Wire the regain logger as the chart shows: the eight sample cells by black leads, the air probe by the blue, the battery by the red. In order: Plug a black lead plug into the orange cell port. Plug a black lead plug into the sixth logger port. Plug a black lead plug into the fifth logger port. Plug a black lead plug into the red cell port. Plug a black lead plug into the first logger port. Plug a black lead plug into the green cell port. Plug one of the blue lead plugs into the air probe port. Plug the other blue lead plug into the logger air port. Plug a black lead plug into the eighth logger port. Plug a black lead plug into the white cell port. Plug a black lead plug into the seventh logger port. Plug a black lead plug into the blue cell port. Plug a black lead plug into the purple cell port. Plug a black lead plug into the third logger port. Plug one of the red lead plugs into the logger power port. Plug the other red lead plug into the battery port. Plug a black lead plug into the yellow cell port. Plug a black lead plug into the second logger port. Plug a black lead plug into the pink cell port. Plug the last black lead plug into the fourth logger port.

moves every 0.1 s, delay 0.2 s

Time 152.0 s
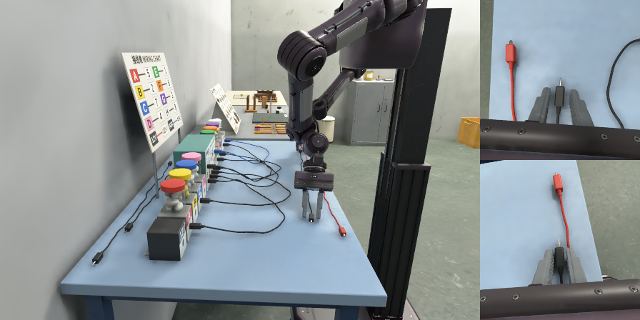C518 R571610632508584554599500486019e630512639 L548610460488584447403500523026e534498451

hold
hold
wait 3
R500495497 L502496502
R499491494 L502491506500501500500
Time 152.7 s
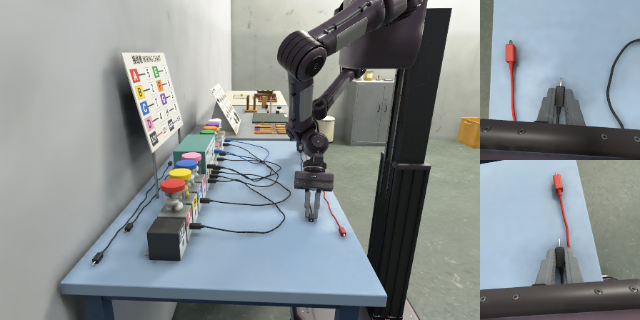C518 R571610632507584554599500486013e630512639 L548610460488584447403500523013e534498451

R495486491500498500500 L499486511500503500500
R490483489500495500500 L496483516500504500500
R483484491500491500500 L491484521500507500500e491493518
R477488494500487500500 L484487524500510501500e487489527
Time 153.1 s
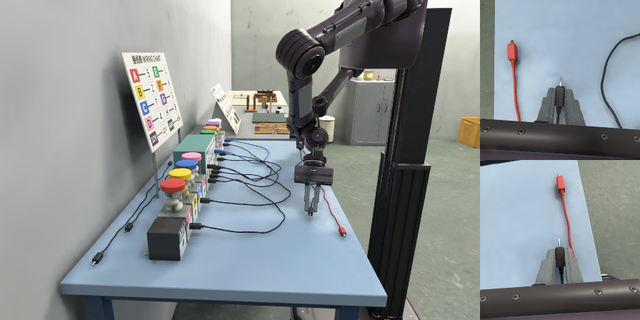C518 R569604628505584554600500490013e627510642 L547605465486584448404500527013e532497453

R472492495500484500500 L480490524499512500500e488489527
R469495497500483501500 L478492524499514500500e492492522
R469495497500482500500 L477493525500514500500e494493518
R469495496500482500500 L478494525501514500500e494492516
